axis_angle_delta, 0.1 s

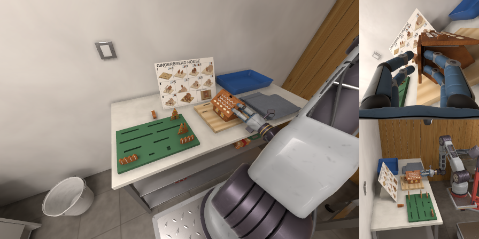R 638 -319 127, 100 8 0, 5 -70 -71, 20, tips 18 -18 147, 18 18 147, -18 18 146, -18 -18 147. Base. Camera 290 159 531, 67 -27 -69, -38 -93 0

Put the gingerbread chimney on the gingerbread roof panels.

position: -0.9 -0.1 0.0; gripper: 2.2; thumb: 0.0 -0.2 0.0; index: 0.0 0.1 0.0; middle: 0.0 0.1 -0.1; ring: 0.0 0.0 0.0
base: 0.0 0.0 0.0
